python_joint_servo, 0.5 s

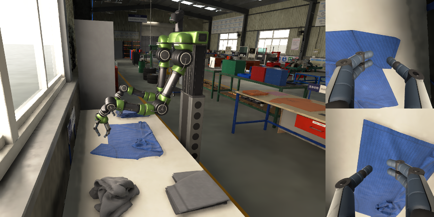R joints 4 -3 113 16 -73 156, 499 -222 142, 0 0 -100, -94 -34 0, 32, tips 0 -25 146, 12 24 146, -12 24 146. L joints 4 18 86 21 -70 148, 639 218 141, 0 0 -100, 88 -47 0, 30, tips 0 24 145, 12 -23 147, -12 -23 147. Torso joints 718. Base. Camera 660 1651 746, -29 -92 -28, -96 29 3
right.servo_j([0.074, -0.056, 1.978, 0.279, -1.277, 2.731])
right.gripper.move(0.032)
right.move_thumb(0.000, -0.025, 0.146)
right.move_index(0.012, 0.024, 0.146)
right.move_middle(-0.012, 0.024, 0.146)
left.servo_j([0.061, 0.322, 1.504, 0.365, -1.227, 2.576])
left.gripper.move(0.030)
left.move_thumb(0.000, 0.024, 0.145)
left.move_index(0.012, -0.023, 0.147)
left.move_middle(-0.012, -0.023, 0.147)
torso.move(0.718)
base.move(0.000, 0.000, 0.000)

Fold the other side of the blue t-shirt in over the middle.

right.servo_j([0.146, 0.004, 1.817, 0.291, -1.184, 2.699])
right.gripper.move(0.012)
right.move_thumb(0.000, -0.016, 0.143)
right.move_index(0.012, 0.017, 0.145)
right.move_middle(-0.012, 0.017, 0.145)
left.servo_j([0.047, 0.388, 1.312, 0.383, -1.110, 2.529])
left.gripper.move(0.026)
left.move_thumb(0.000, 0.023, 0.145)
left.move_index(0.012, -0.022, 0.146)
left.move_middle(-0.012, -0.020, 0.146)
